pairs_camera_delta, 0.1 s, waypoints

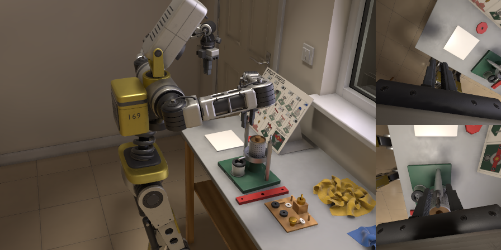R 256 -6 1825, 0 87 49, 83 -28 48, 32. L 92 -255 2020, 0 88 48, 61 38 -70, 12. Base. Camera 1074, -1 -88 -48

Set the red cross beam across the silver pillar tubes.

R: position x=+0 y=-19 z=-12 rotation rx=+0.1 ry=-0.1 rz=+0.0 | L: position x=-1 y=+0 z=+0 rotation rx=+0.3 ry=+0.1 rz=-0.1 | base forward=+0 left=+0 turn_left=+0.0
